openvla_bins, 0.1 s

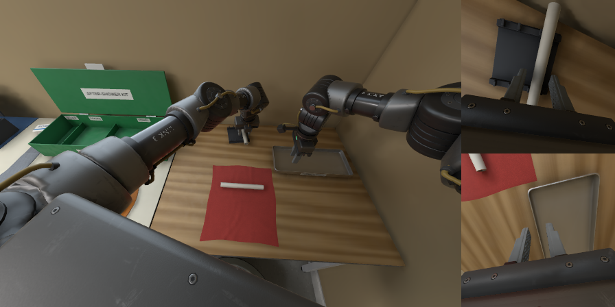R 259 14 667, 0 63 77, 7 -77 63, 27. L 72 -111 862, -4 37 93, 99 -9 7, 40. Base. Camera 1437, 0 -63 -77

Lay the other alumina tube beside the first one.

128 128 128 128 128 128 63 128 129 130 128 128 128 93 128 128 128
